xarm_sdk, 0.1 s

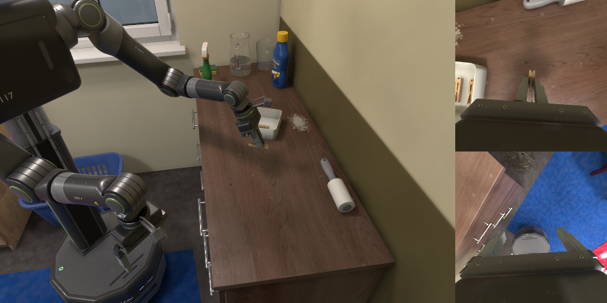R 591 -54 118, 0 0 -100, 0 -100 0, 110. L 574 480 92, 39 15 -91, 37 -93 1, 13. Camera 1019 -239 785, -48 58 -66, 79 61 -4
right.set_servo_cartesian([590.6, -54.0, 117.9, 179.9, 0.0, 0.1])
right.set_gripper_position(850)
left.set_servo_cartesian([574.4, 480.2, 91.6, 179.6, -25.0, 22.0])
left.set_gripper_position(97)

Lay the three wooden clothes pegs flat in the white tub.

right.set_servo_cartesian([590.5, -54.0, 117.9, 179.9, 0.0, 0.1])
left.set_servo_cartesian([547.6, 529.0, 90.7, 180.0, -24.9, 21.3])
left.set_gripper_position(0)
